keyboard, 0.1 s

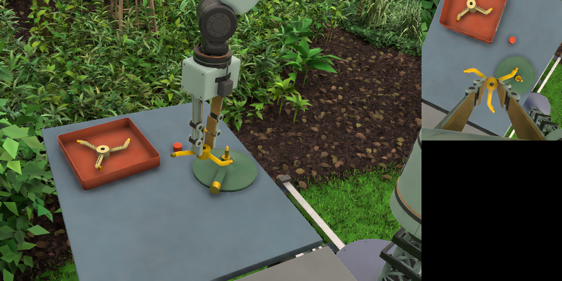R 30 667 899, -2 100 -1, 71 2 70, 35. Base. Camera 833, 4 59 81, 100 -7 0

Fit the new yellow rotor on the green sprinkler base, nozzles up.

> d14 w18 x5
